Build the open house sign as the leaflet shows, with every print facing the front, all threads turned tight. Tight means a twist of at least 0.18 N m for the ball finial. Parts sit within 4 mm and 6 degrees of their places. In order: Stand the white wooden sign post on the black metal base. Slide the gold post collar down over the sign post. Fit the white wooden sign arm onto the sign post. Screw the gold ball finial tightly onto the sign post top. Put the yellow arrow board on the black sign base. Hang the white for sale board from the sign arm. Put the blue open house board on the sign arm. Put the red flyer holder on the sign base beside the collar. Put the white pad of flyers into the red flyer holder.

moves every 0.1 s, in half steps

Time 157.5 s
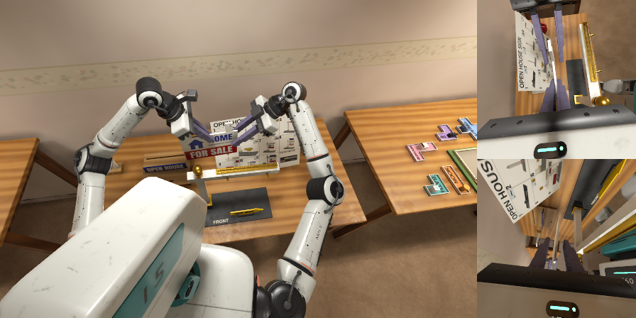C560 R495666365431571486520500402035e564649310 L478659361550586510520500402004e391649331

R484516495
R492508499
hold
hold
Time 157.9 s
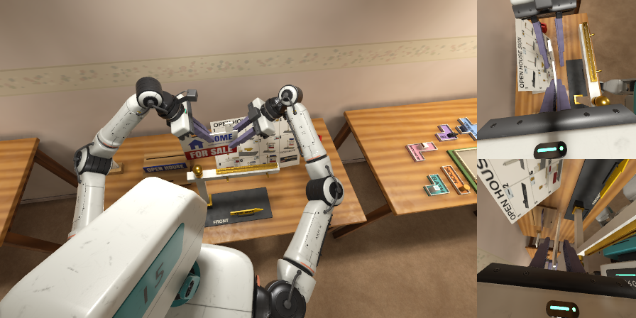C560 R493668365431571486519500402035e564651310 L478659361550586510520500402004e392649331

R500498497500500500465
hold
R500500500
hold
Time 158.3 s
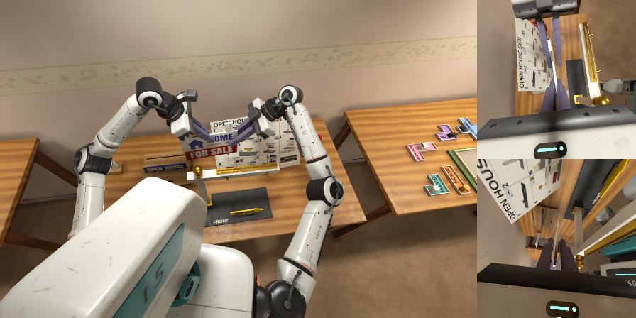C560 R493668364431571486519500402008e564651309 L478659361550586510520500402004e392649331

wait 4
L500500500500500500531
hold
hold
hold
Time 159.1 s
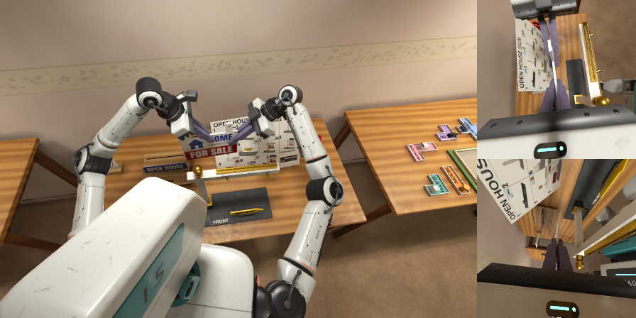C560 R493668364431571486519500402004e564651310 L478659361550586510519500402014e392649331

hold
R500498500
hold
hold
L500484500
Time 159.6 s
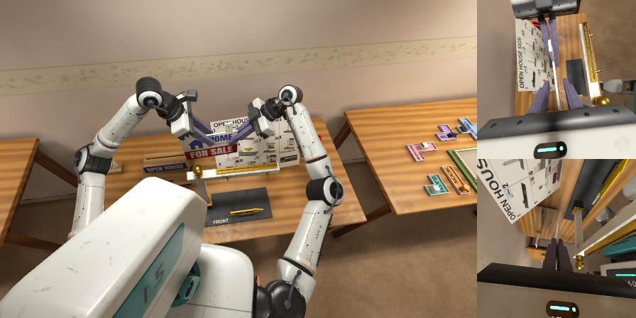C560 R493668364431572486519500402004e564651310 L478659361550586510519500402035e392649331

L500464500
L500444500e509450495
L497436502e509440493
L491442515503498498500e504454492
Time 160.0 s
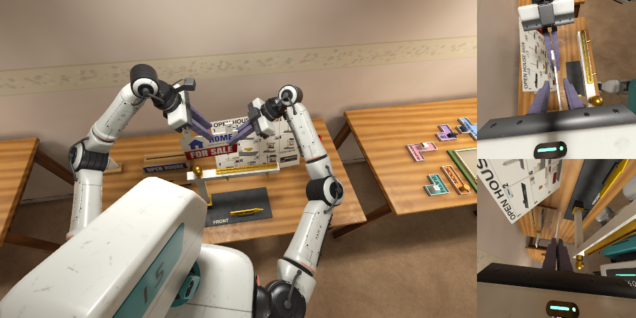C560 R493668364431571486519500402004e564651310 L478648362550586510519500402035e393640330

L482458532506494495500
L469482554508492491500
R500496500 L457504569511490489500
R505486496499504506500 L450528569510492490500
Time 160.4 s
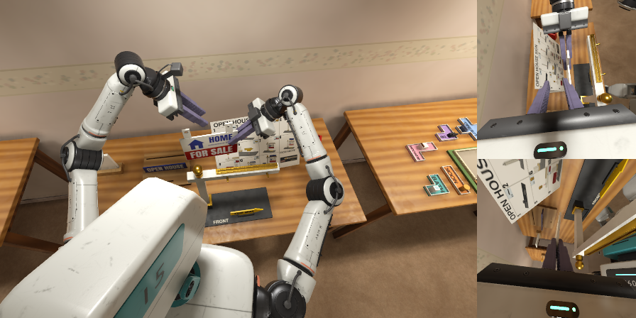C560 R494668364431571486519500402004e564651310 L471643372554583518525504403035e389639329

R511470491499508511500 L447548559509496493500
R522452483496512518500 L445574540508504497500
R526434475496514524500 L440596521503510500500
R536420465496518528500 L441610502501516504500
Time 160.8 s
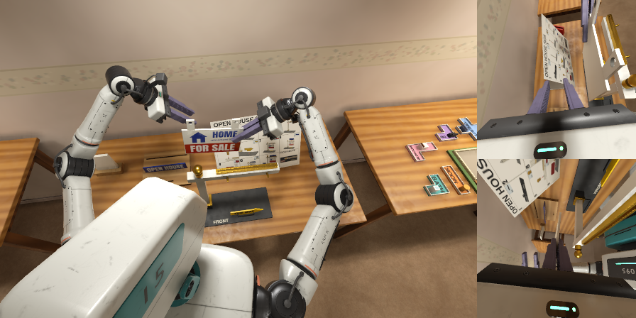C560 R497658361422562491511500401004e572652305 L459659381557580520523508403035e377651327

R545412453496520531500 L445616487499520508500
R554416438496518531500 L447618478497522510500
R559428429496514528500 L446616473496520511500
R557452420499508521500 L440614475495514509500
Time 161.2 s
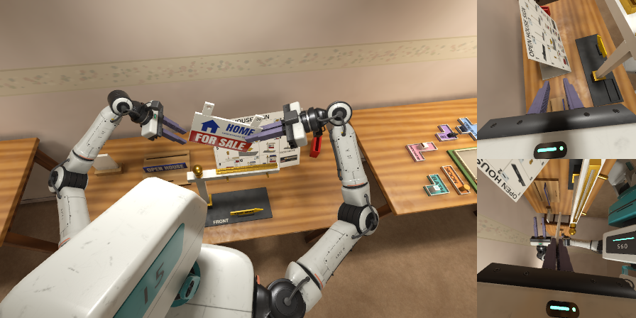C560 R509640348410544502497498400004e588656290 L447684377554584511508508401035e367664321

R554478416499500511500e551512422 L437610478495510509500
R550510408497488502500e543508424 L433602481493502508500
R548538405496482495500e533512432 L432590487492494506500
R545566407499480488500e529514430 L435572492492488503500
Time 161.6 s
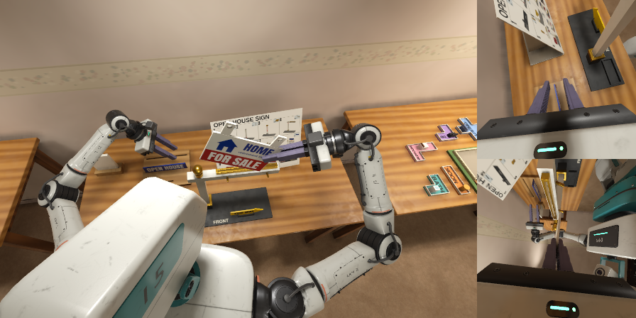C560 R520641329409541497501497400004e598659273 L433707373550587506505504400035e357672312

R541586415499480483500 L446554496493486501500
R534602436500484480500 L459534499494488499500
R527616456501488479500 L473520501497490500500
R518624481504492479500 L487510500498494501500
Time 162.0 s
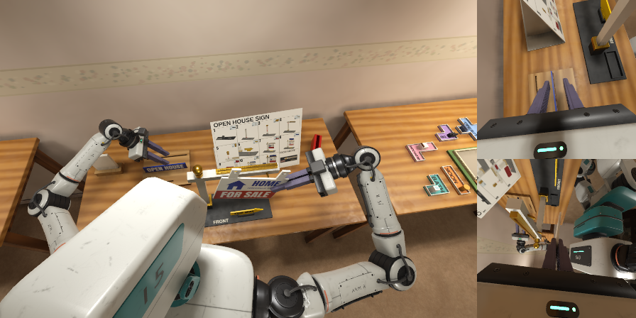C560 R527662315416553488512496401004e602661258 L423715373549587507514500401035e351674306

R509626498506496478500
R506618511506498478500
R503604518505500481500
R500582523505500486500
